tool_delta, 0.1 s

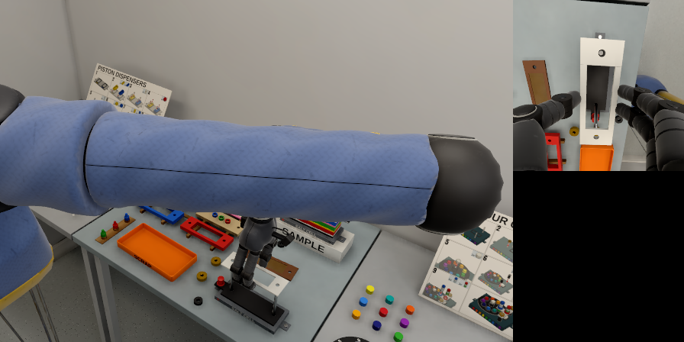R 55 807 741, 0 100 -2, -55 -2 -84, 51, tips 0 -37 176, 15 37 178, -15 37 178. Base. Camera 948, 4 56 83, 100 -7 0

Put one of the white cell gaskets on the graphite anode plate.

R501500504500500500485t500510498i500492499m500492499
